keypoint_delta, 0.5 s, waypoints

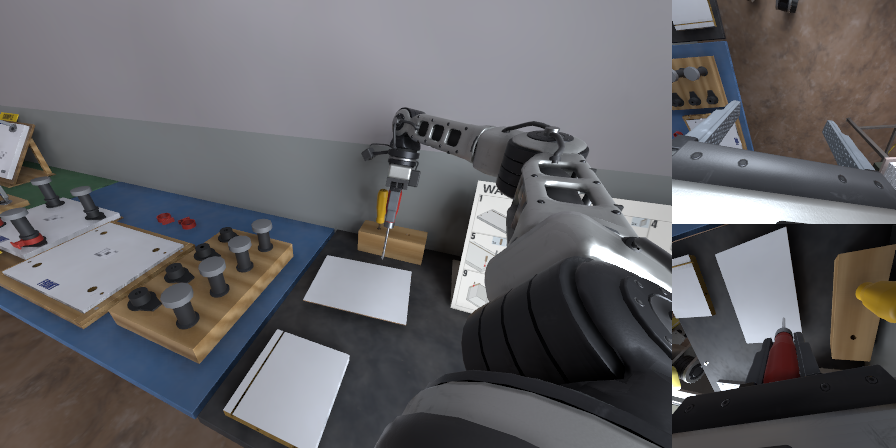R 133 321 567, -14 96 -24, 25 27 93, 27. L -466 13 36, 0 100 0, -64 0 -77, 110. Base. Head -50 31. Camera 1302, 0 52 85, 100 0 0

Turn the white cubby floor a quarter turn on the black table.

R443565414480419411464447374 L500500500 B500500500
